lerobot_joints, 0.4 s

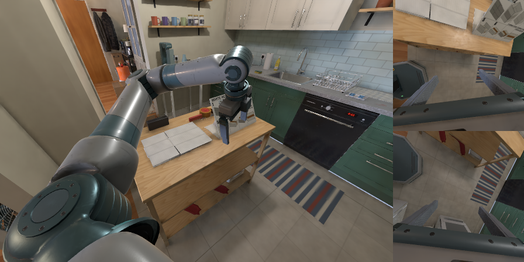R joints 102 49 -79 123 89 -97 -16, 556 -229 329, 31 0 -95, 95 0 31, 128. L joints 98 48 -74 123 89 -101 -16, 556 230 332, 31 1 -95, 95 0 31, 128. Torso joints 735. Base. Head 41 37. Camera 119 57 655, 60 52 -60, 65 -76 0
{"right_j1.pos": 101.6, "right_j2.pos": 49.1, "right_j3.pos": -79.2, "right_j4.pos": 123.4, "right_j5.pos": 89.5, "right_j6.pos": -96.9, "right_j7.pos": -15.9, "right_grip.pos": 100, "left_j1.pos": 98.2, "left_j2.pos": 48.2, "left_j3.pos": -74.3, "left_j4.pos": 123.2, "left_j5.pos": 88.6, "left_j6.pos": -100.7, "left_j7.pos": -16.1, "left_grip.pos": 100, "t1.pos": 735.0, "forward.pos": 0.0, "left.pos": 0.0, "turn_left.pos": 0.0, "pan.pos": 40.8, "tilt.pos": 36.8}

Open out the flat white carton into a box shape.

{"right_j1.pos": 101.7, "right_j2.pos": 49.0, "right_j3.pos": -79.2, "right_j4.pos": 123.4, "right_j5.pos": 89.5, "right_j6.pos": -97.0, "right_j7.pos": -15.8, "right_grip.pos": 100, "left_j1.pos": 98.2, "left_j2.pos": 48.3, "left_j3.pos": -74.3, "left_j4.pos": 123.3, "left_j5.pos": 88.6, "left_j6.pos": -100.7, "left_j7.pos": -16.1, "left_grip.pos": 100, "t1.pos": 735.1, "forward.pos": 48.1, "left.pos": -27.4, "turn_left.pos": 8.4, "pan.pos": 40.8, "tilt.pos": 36.8}
